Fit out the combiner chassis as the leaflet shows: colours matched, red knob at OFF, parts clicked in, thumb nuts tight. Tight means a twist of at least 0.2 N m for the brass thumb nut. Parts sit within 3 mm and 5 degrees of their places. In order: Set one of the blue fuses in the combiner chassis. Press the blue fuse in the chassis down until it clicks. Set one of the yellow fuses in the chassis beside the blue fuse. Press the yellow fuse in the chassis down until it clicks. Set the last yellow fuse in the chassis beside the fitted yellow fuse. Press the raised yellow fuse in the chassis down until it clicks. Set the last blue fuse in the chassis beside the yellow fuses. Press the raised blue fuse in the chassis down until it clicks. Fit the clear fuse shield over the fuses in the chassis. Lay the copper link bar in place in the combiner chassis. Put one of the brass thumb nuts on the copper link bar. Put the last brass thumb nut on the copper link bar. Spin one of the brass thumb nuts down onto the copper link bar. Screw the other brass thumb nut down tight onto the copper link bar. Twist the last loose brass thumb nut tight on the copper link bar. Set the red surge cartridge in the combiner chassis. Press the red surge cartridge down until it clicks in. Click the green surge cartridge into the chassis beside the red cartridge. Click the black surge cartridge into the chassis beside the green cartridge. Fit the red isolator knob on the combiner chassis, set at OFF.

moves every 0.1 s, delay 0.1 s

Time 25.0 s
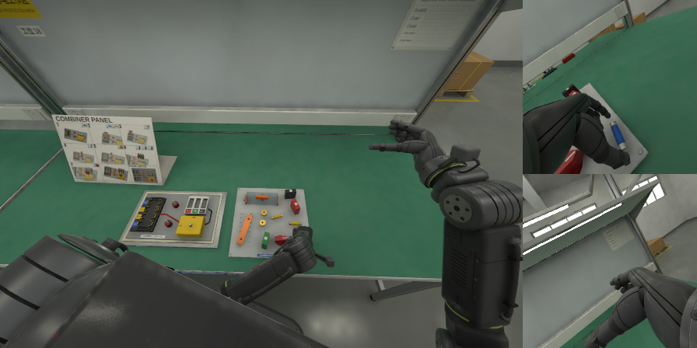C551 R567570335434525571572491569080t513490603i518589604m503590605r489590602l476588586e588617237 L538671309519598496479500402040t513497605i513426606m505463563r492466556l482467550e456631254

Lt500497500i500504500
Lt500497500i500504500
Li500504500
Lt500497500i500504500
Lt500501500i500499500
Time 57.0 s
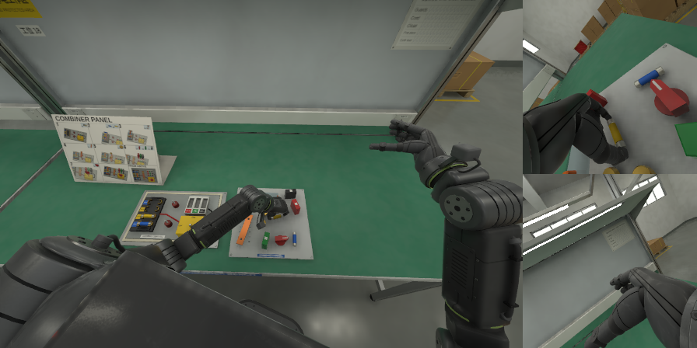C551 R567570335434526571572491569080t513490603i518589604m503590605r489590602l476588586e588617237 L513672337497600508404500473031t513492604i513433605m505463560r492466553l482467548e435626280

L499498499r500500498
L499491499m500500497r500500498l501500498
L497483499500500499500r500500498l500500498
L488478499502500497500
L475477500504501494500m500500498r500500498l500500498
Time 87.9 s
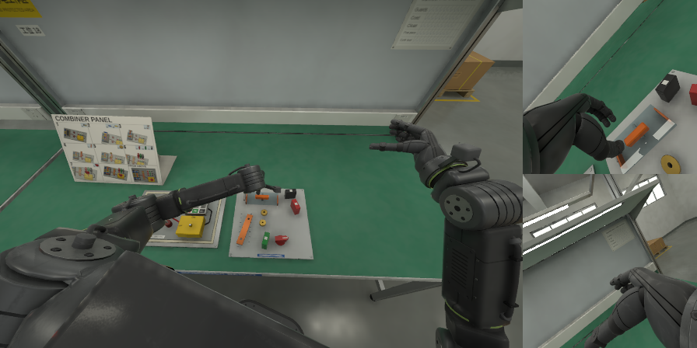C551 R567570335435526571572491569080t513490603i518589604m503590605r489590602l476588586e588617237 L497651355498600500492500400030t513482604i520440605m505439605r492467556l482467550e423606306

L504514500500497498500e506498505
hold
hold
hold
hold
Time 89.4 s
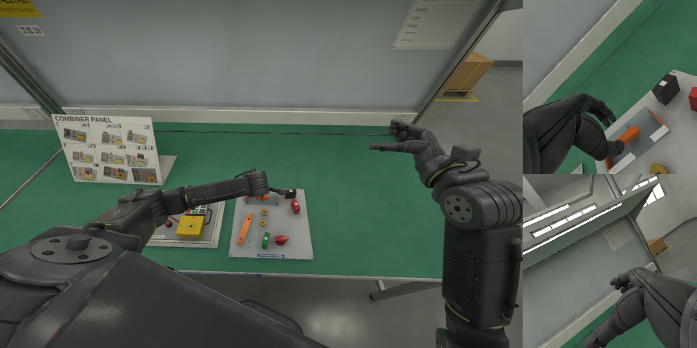C551 R567570335435526571572491569080t513490603i518589604m503590605r489590602l476588586e588617236 L498658356500600500495500400030t513482604i520440605m505439605r492467556l482467550e425606306

L500525500t500498500i500502500m500502500
L499518500t500496500i500504500m500505500
L499510499i500504500
Lt500497500i500504500m500505500
Lt500497500i500504500m500505500
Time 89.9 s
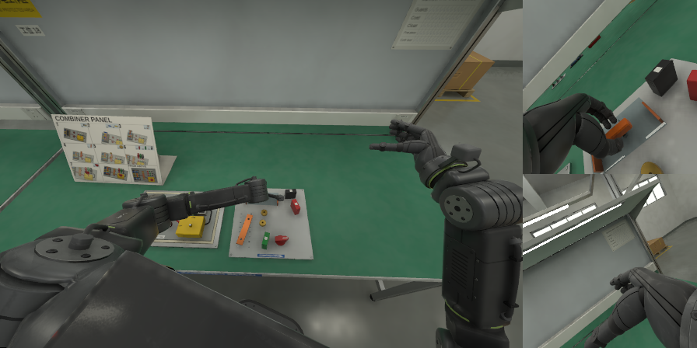C551 R567570335435526571572491569080t513490603i518589604m503590605r489590602l476588586e588617236 L498665356500600500495500400022t513478604i520443605m505444605r492467556l482467550e426608305

Li500504500m500505500
Lt500497500i500504500m500505500
Lt500497500i500504500m500505500
Lt500497500i500504500m500505500
Lt500501500i500505500m500500499
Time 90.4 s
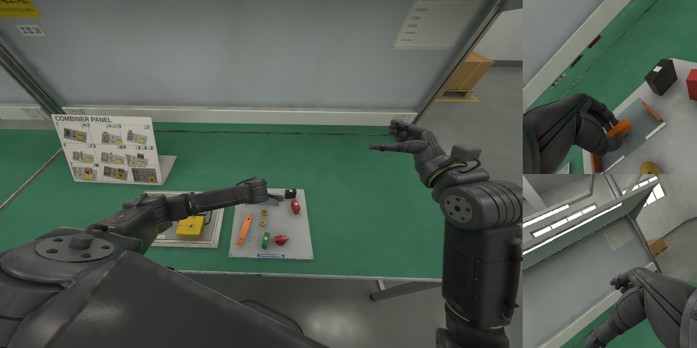C551 R567570335434526571572491569080t513490603i518589604m503590605r489590602l476588586e588617236 L498666356500600500495500400012t513475604i520450605m505451606r492467556l482467550e426608304

Li500505500m500499499
L500500499t500493498i499503499m500504498
Lt502476492i498508496m499512495r500500498l500500499
Lt504464482i497515492m499517491l500500498
Lt505462479i496518491m499518490r500500497
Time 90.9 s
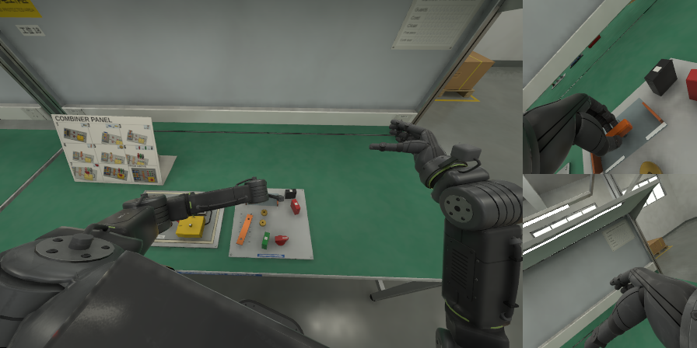C551 R567570335434526571572491569080t513490603i518589604m503590605r489590602l476588586e588617237 L498666356500600500495500400008t513474604i521453605m505453604r492467554l482467549e426609305

Lm499519489l501500498
Lr500500498l501500498
Lt506463479r500500498
L499498499r500500498l500500498
L499491499
L498482499500501501500r500500498l500500498
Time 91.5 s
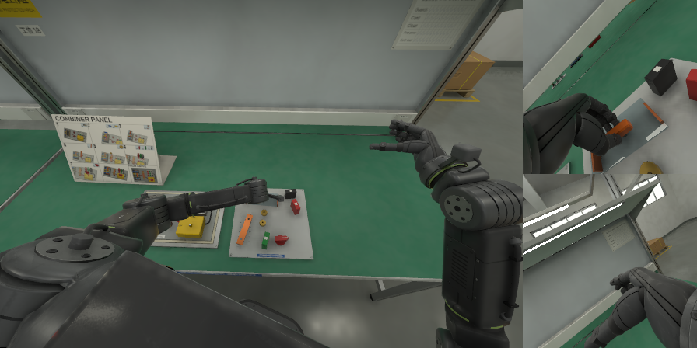C551 R567570335435526571572491569080t513490603i518589604m503590605r489590602l476588586e588617237 L498665356500600500495500400008t513473604i522453605m506453605r492467551l483467546e426608305

L491476498500506502500
L482474496500511504500
L472476495501515505500r500499498l500499499
L466478494500518507500
L462480493500520508500e460468500
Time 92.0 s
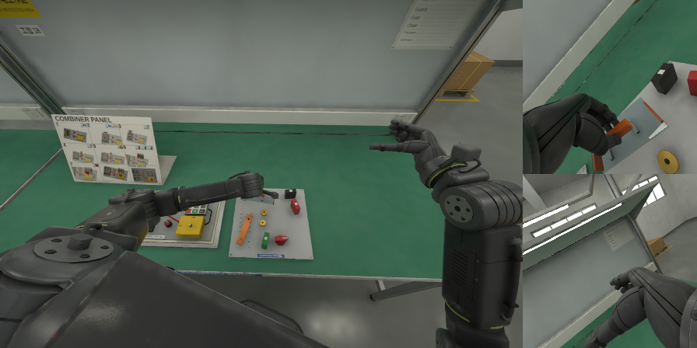C551 R567570335434525571571491569080t513490603i518589604m503590605r489590602l476588586e588617236 L491656355495600501482500402008t513473604i522453605m506453605r492466548l482467544e415601305

L462480493499521508500
L461481493498522507500i494518491m498520488r499499499l500499499
L460482493497522507500
L458485492496522506500
L456487492496521505500
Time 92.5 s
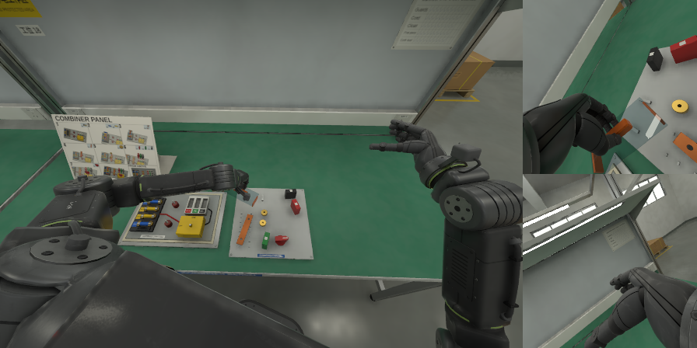C551 R567570335434526571571491569080t513490603i518589604m503590605r489590602l476588586e588617236 L474648352484599503452495413008t513473604i520453605m505453605r491465547l482465543e398585303

L454490492495522504500t506464479r500499500
L453492492494522503500
L451494492493522502500
L450496492492521500500
L449496492492521499500
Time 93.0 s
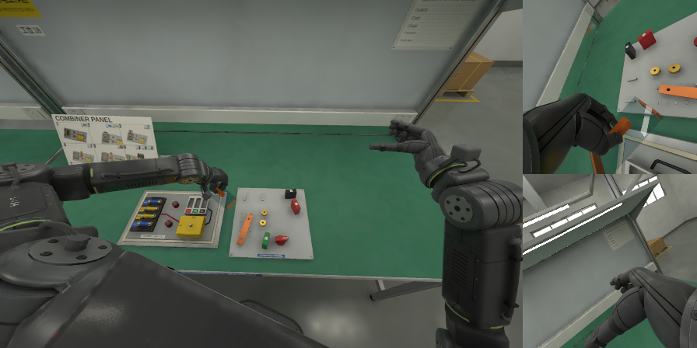C551 R567570335434526571571491569080t513490603i518589604m503590605r489590602l476588586e588617237 L453644349480598501426485434007t516473604i520452605m505454604r491464547l482465542e386568295

L449497493493521499500t502464480i496520490m499517489
L449497493493521499500
L448498493493521499500
L446499492493521498500
L443501491494521496500
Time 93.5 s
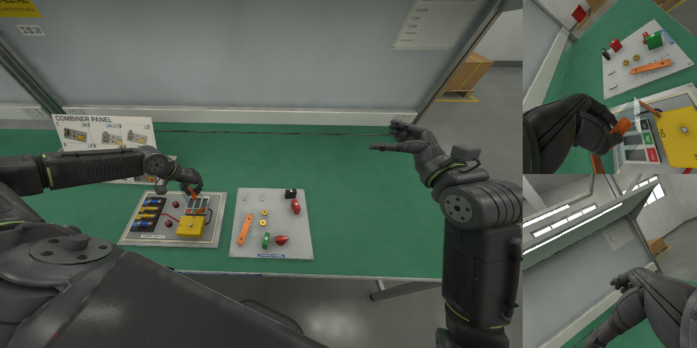C551 R567570335434526571571491569080t513490603i518589604m503590605r489590602l476588586e588617237 L431643346480598496409480463007t516473604i520452605m505454604r491464547l482465542e381557288

L439504490496520494500
L436506490498519492500
L435509489500517491500
L437512489502515490500t501464480
L444514490503512490500
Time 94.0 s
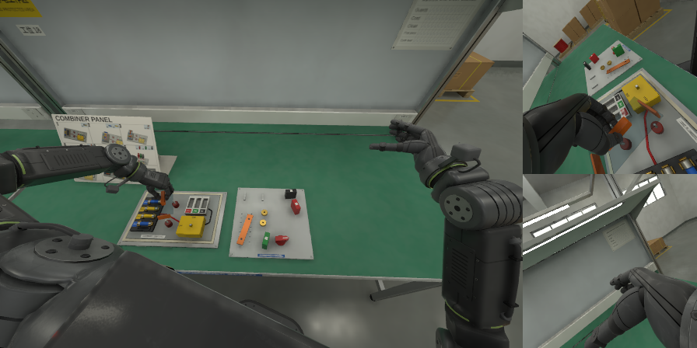C551 R567570335434526571571491569080t513490603i518589604m503590605r489590602l476588586e589617237 L403646341490599496401490492007t516473604i520452605m505454604r491464547l482465542e380555286

L454514492503509492500
L470515494502506495500
L484515496
L495511497
hold
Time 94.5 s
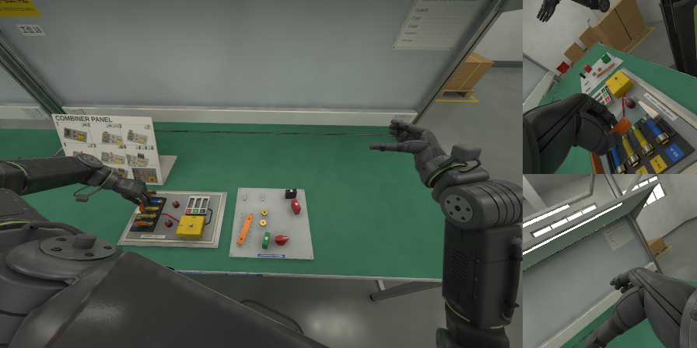C551 R567570335435526571572491569080t513490603i518589604m503590605r489590602l476588586e589617236 L388653339500600500400500502008t515473604i520452605m505454604r491464547l482465542e382563289

Lt500464480
L500499498501500500500
hold
L500499499
Lt503465481i496519490m499520488
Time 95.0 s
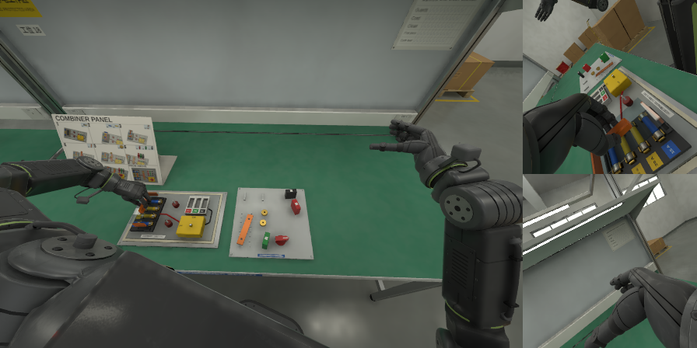C551 R567570335435526571572491569080t513490603i518589604m503590605r489590602l476588586e589617237 L388654339500600500400500502008t512473604i520453605m505453605r491464547l482465542e382563289

hold
L501502499500501499500
L501506498500501498500
L501510498500501497500
L501511499500500497500
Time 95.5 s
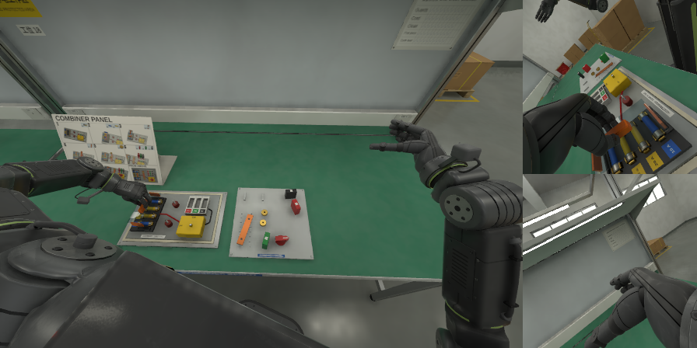C551 R567570335435526571572491569080t513490603i518589604m503590605r489590602l476588586e589617237 L388656339502600500400502503008t511473604i520453605m505452605r491464547l482465542e383565290

L500510499
L500508499
L500507498t506465481i497518491m498521486
L501507498
L501509499
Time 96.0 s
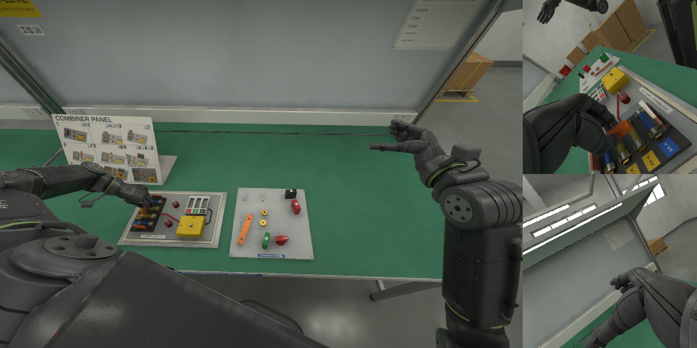C551 R567570335435526571572491569080t513490603i518589604m503590605r489590602l476588586e588617237 L388659339504600500400504503008t510473604i518453605m505452605r491464547l482465542e384569291

L501511499
Lt508464479m498519489
hold
hold
L500510499
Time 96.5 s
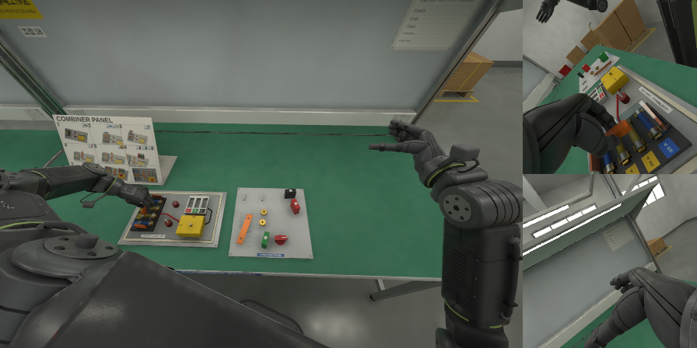C551 R567570335434525571572491569080t513490603i518589604m503590605r489590602l476588586e588617238 L387660340503600501400503503007t510473603i517454604m505453604r491464547l482465542e383570293

hold
hold
L500511499
L500512499
L500513499
hold
hold
L500513499
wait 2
L500514499
L500515499
hold
L500516499
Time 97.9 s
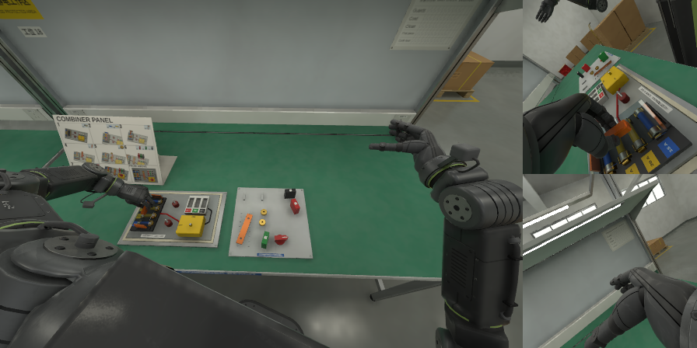C551 R567570335434525571572491569080t513490603i518589604m503590605r489590602l476588586e587617238 L387660340503600501400503503007t510474603i517454604m505453604r491464547l482465542e383571293

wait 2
L500512499
L500508499
L500504499
L500500499
L500496499
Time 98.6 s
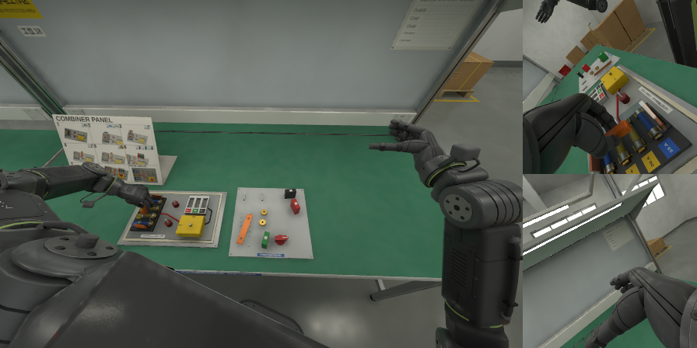C551 R567570335434525571572491569080t513490603i518589604m503590605r489590602l476588586e588617237 L387660340503600500400503503008t510474603i517454604m505453604r491464547l482465542e384569292

L500493499
hold
L501494498
hold
Lt505463481m498518490
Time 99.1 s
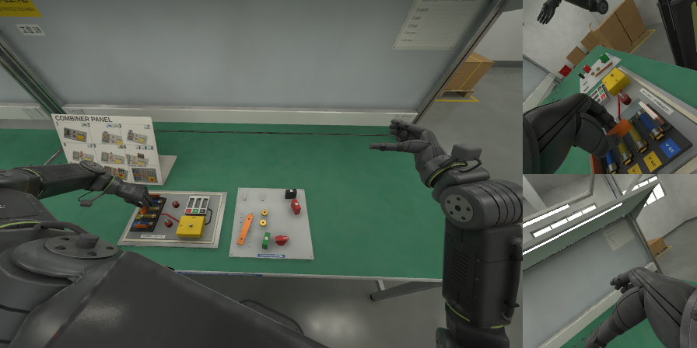C551 R567569335435526571572491569080t513490603i518589604m503590605r489590602l476588586e589617237 L388658339504600500400504503008t513474603i517453605m505454604r491464547l482465542e383567290

hold
hold
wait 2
L501499498t504464480i499519490m498518489
hold
hold
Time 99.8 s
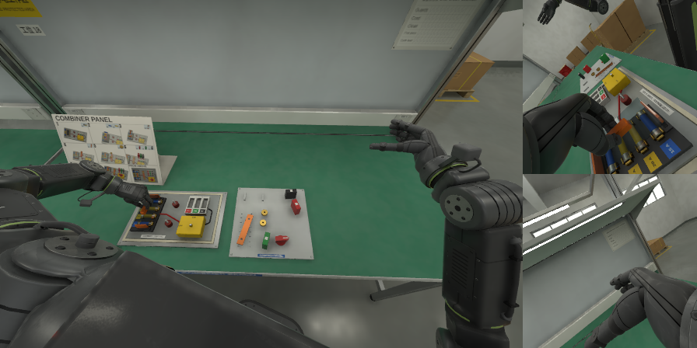C551 R567570335435526571572491569080t513490603i518589604m503590605r489590602l476588586e589617237 L388658339504600500400504503008t513473604i518453605m505453605r491464547l482465542e383567290

L501500499
hold
hold
L501499498501501500500t503464480
L501500498501503500500
L500501498502504500500
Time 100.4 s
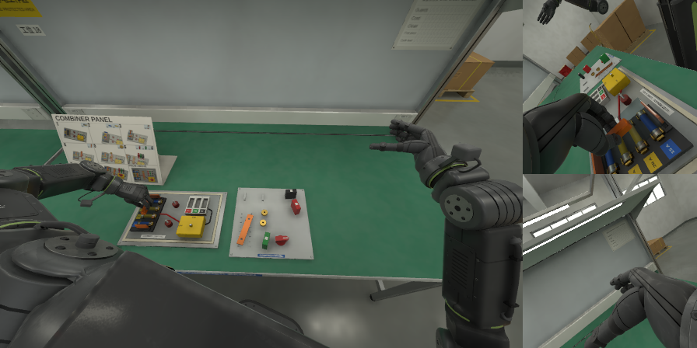C551 R567570335435526571572491569080t513490603i518589604m503590605r489590602l476588586e589617236 L388658339504600500400504504008t512473604i518453605m505453605r491464547l482465542e383567290

hold
L501501498501502501500
L501502498
L501502498
L501502499
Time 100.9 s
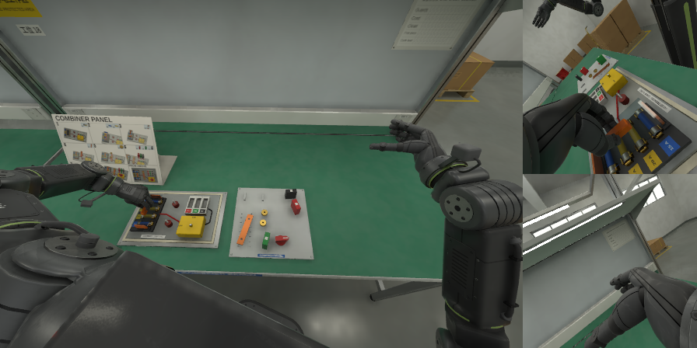C551 R567570335435526571572491569080t513490603i518589604m503590605r489590602l476588586e589617237 L388659339503600502400503508008t512473604i518453605m505453605r491464547l482465542e384568291

L501502499
L501502499
hold
L500501499
hold
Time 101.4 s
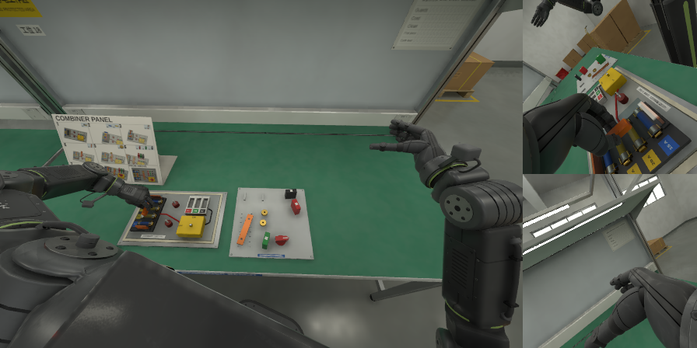C551 R567570335435526571572491569080t513490603i518589604m503590605r489590602l476588586e589617237 L388660339503600502400503508008t512473604i518453605m505453605r491464547l482465542e384569291

Lt502464480
L501499498
hold
hold
L501501499
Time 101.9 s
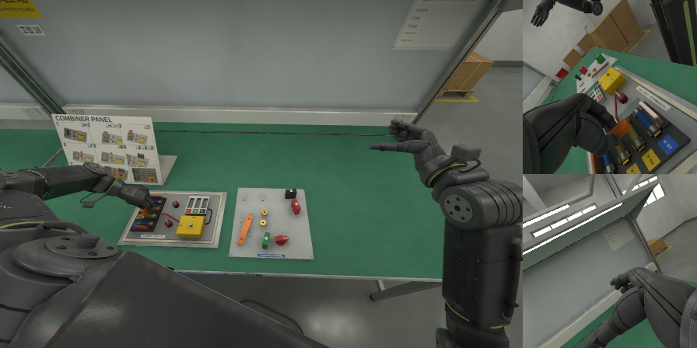C551 R567570335435526571572491569080t513490603i518589604m503590605r489590602l476588586e589617237 L388660339503600502400503508008t511473604i518453605m505453605r491464547l482465542e384569291

L501504499
L501506499
L501508499
hold
hold
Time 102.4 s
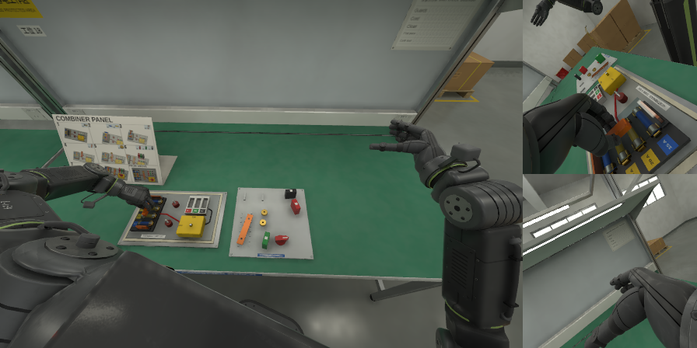C551 R567570335434525571572491569080t513490603i518589604m503590605r489590602l476588586e588617237 L387661340503600502400503507008t511474604i518453605m505454605r491464547l482465542e384571292

hold
hold
L501502499t500471488i499514494m499514493
L501499499t500489497i500505498m500505498
L501499499t500501500i500499500m501500500
L500498499i499499500m501499500
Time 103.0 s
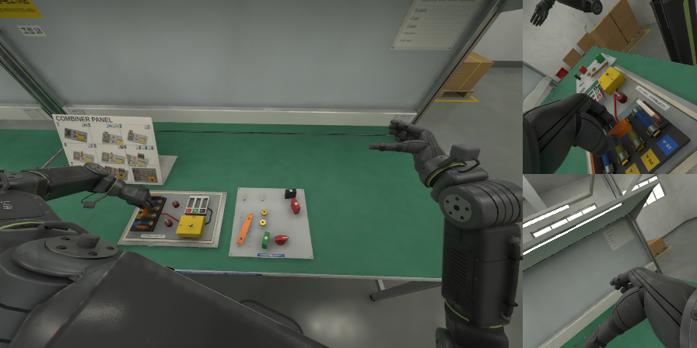C551 R567570335435526571572491569080t513490603i518589604m503590605r489590602l476588586e588617237 L388661339503600502400503507009t512475604i518453605m505453605r491464547l482465542e384570292

L500492498t499501500i499498500m500498500
L501485498t499501500i499498500m500498500
L501479498t500504500i500494500m500493500r500500501l500500501
L501479499t501506500i501491500m500490500r500502503
L501485499t501504500i502492500r500501505l500501503
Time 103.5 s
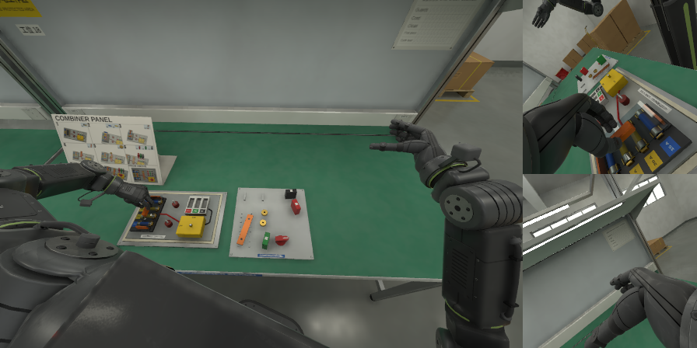C551 R567570335435526571572491569080t513490603i518589604m503590605r489590602l476588586e589617236 L388657339503600502400503508016t511478604i517449605m506449605r491464547l482465543e383566290

L500492499m500495500r500501503l501503504
Lr500500502l501501505
Lr500500502
hold
Li500499500r500500502l500500501
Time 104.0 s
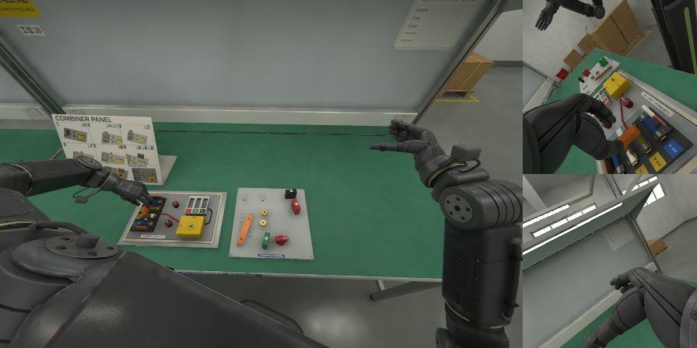C551 R567570335435526571572491569080t513490603i518589604m503590605r489590602l476588586e589617237 L388653339503600502400503508028t512482604i519441605m506440605r492466553l482467549e382563289

Lt500503501i500495502m499503498r500500502
Lt500511502i498486502m499514489
Lt500521500i496477500m499521474
Lt500524498i494477497m500518467r500500501l500500501
Lt500518497m501508474
Lm501502484
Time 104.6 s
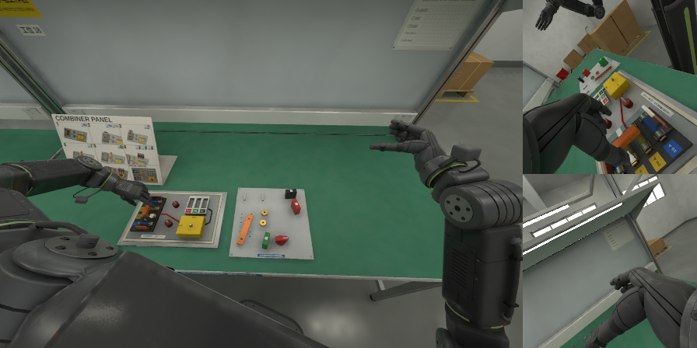C551 R567570335435526571572491569080t513490603i518589604m503590605r489590602l476588586e589617237 L388653339503600502400503508053t512505605i514415605m505463574r492466555l482467550e382563289

Lt501504499
Lm500500496
hold
L503499498t500492501i500507501
L511498497501501502500t500489498i500513494
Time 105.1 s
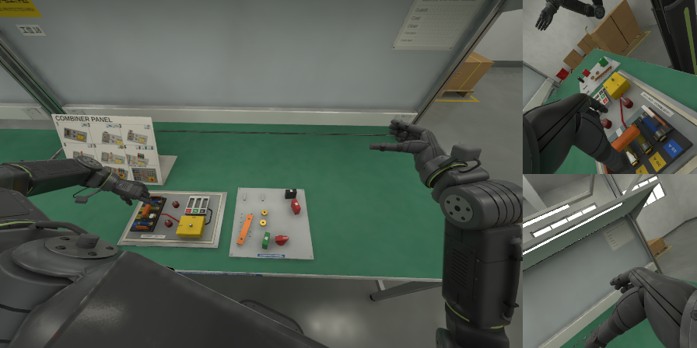C551 R567570335435526571572491569080t513490603i518589604m503590605r489590602l476588586e589617237 L388653339503600502400503508061t513511603i513412604m505463562r492466555l482467550e382563289

L521496495501501506500t500487493i500515489
L536493493502502510500t500488487i500511487
L548492490502503513500t500489489i500510492
L558492488503503513500t500489493i500503497
L563492488504504512500t500496498i501504500
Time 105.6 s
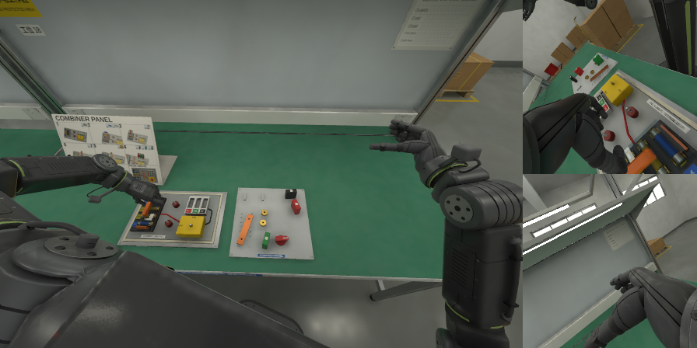C551 R567570335435526571572491569080t513490603i518589604m503590605r489590602l476588586e589617237 L403651336488599504401488511027t513489591i513434591m505463562r492466555l482467550e380555286

L565493488506504510500t500496499i500503500
L565495488506505507500i500504499
L564497487507505505500t500490498i501510497m500500498r500500498l500500498
L564498487507505503500t500500499i500502500m500500499r500501500l501500500
L564499487507505502500t501495499i501505499m500500499r500500499l501500499
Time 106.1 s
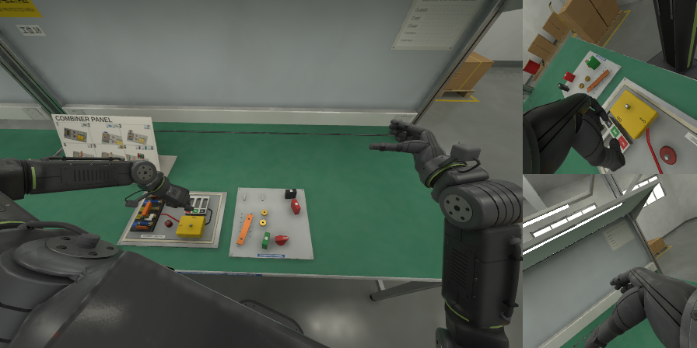C551 R567570335435526571572491569080t513490603i518589604m503590605r489590602l476588586e588617237 L431650331477596514405474516016t513481590i514442590m505463561r492466554l482467549e380557287

L564500487506505500500t500504501i499495502m500500501r500500501l500500501
L563503488503505498500e514533519
L562506488500504496500i499495501
L560509489496504494500
L558513489493504491500
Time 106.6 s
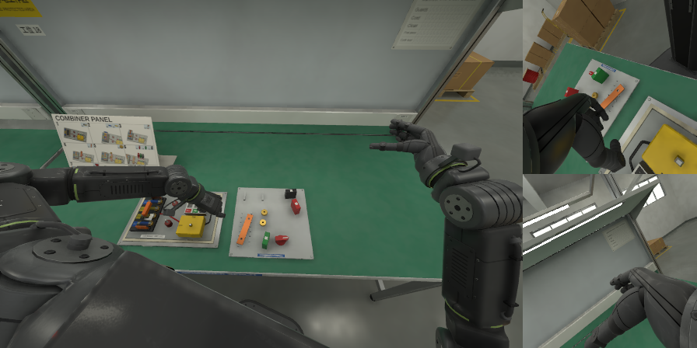C551 R567569335435526571572491569080t513490603i518589604m503590605r489590602l476588586e588617237 L459651327481596519405477522022t513485591i513437592m505463562r492466555l482467550e387571295

L554515491490504489500
L548517492488503488500
L540518493488502489500
L531518494490502490500
L520519496
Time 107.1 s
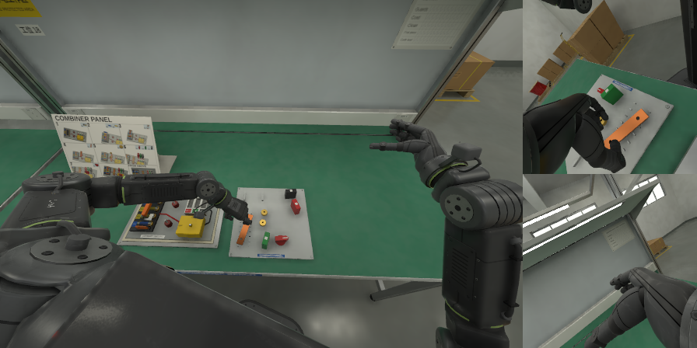C551 R567569335435526571572491569080t513490603i518589604m503590605r489590602l476588586e588617237 L479659323497600503404496529022t513485591i513437592m505463562r492466555l482467550e397586302

L510518498497501497500
L503512498499500499500
hold
L500501499
hold
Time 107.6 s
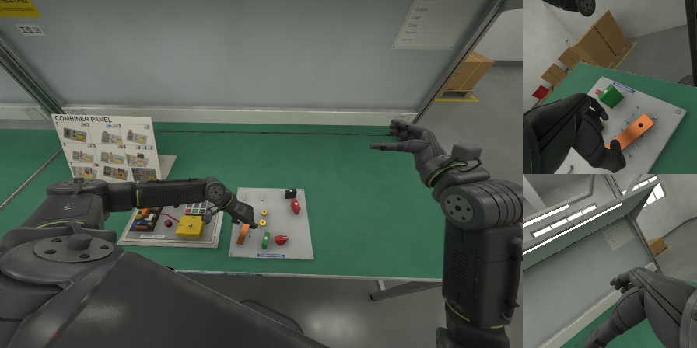C551 R567569335435526571572491569080t513490603i518589604m503590605r489590602l476588586e588617237 L482664323500600500404500529022t513485591i513437592m505463562r492466555l482467550e400590302

hold
L499507500
L499514500
L499519500
L500520500501500499500
L500519499
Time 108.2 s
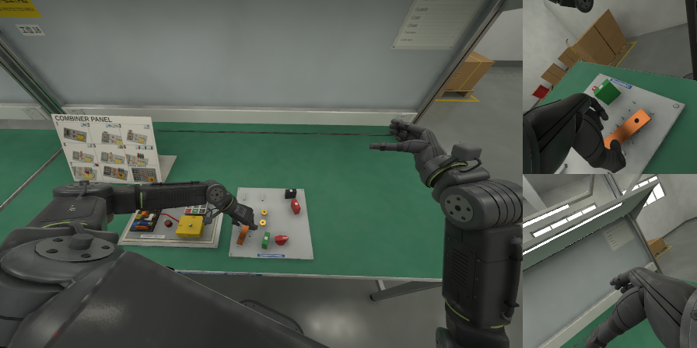C551 R567569335435526571572491569080t513490603i518589604m503590605r489590602l476588586e588617237 L482670323500600500404500529022t513485591i513437592m505463562r492466555l482467550e402593302

L500517499t500498500i500503500
L500512499t501495500i501505500
L500507499i501505500
Li501505500
Lt500498500i500505500
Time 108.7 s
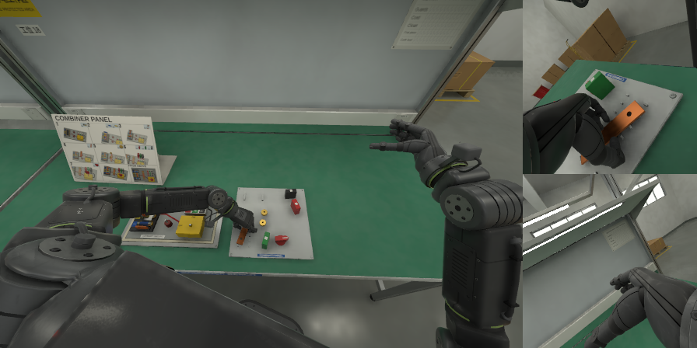C551 R567569335435526571572491569080t513490603i518589604m503590605r489590602l476588586e588617237 L482675323501600500404501529016t514481591i514442591m505463562r492466555l482467550e404595301

Lt500498500i500504501
Li500504501
Lt500501499i500501500
Lt500498499i500502499m500500499r500500499l501500499
Lt501495498i501504497m500500497r500500497l501500498
Lt501494499i501505498
L500496499t500494498i501507498m500500497l500500498
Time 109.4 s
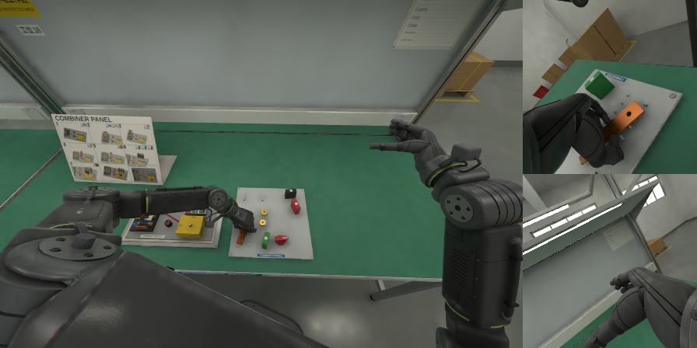C551 R567569335435526571572491569080t513490603i518589604m503590605r489590602l476588586e588617237 L482675323501600501404501529011t514478590i515446591m505463560r492466553l482467548e404595301

L500492499m500500497r500500498l500500498
L500489499r500500498
L499487499m500500497r500500498l501500498
L498485499500500501500
L495481500500499502500i502508496m500500498r500500498l500500498
